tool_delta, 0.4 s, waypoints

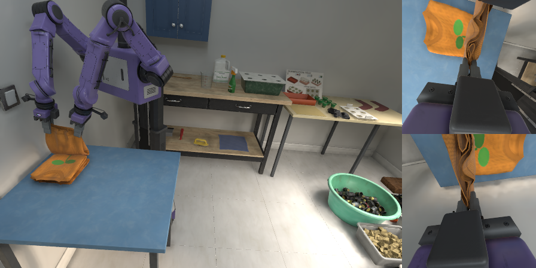R -655 525 869, -18 98 7, 1 7 -100, 9. L -518 526 861, -34 94 6, -1 -7 100, 7. Base. Camera 1507, 4 49 87, 100 -9 0

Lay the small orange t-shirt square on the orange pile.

R513588569519500497498 L475411565481499493498 B500500500
